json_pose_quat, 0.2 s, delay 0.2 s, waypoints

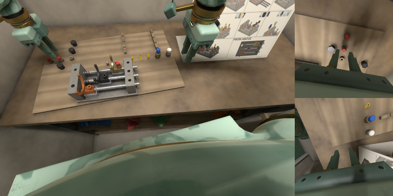R 415 -223 967, 0 1 -100, 99 -11 0, 30. L 633 289 905, -1 -1 -100, 99 -11 -1, 29. Base. Camera 166 -15 1251, 39 -10 -91, -25 -97 0
{"right": {"position": [0.415, -0.223, 0.967], "rotation": [0.001, -0.745, -0.667, -0.003], "gripper": 0.030}, "left": {"position": [0.633, 0.289, 0.905], "rotation": [0.000, 0.744, 0.669, -0.005], "gripper": 0.029}, "base": [0.000, 0.000, 0.000]}

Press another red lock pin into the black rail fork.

{"right": {"rotation": [0.002, -0.745, -0.667, -0.009]}, "left": {"position": [0.633, 0.289, 0.899], "rotation": [0.000, 0.746, 0.666, 0.000]}}
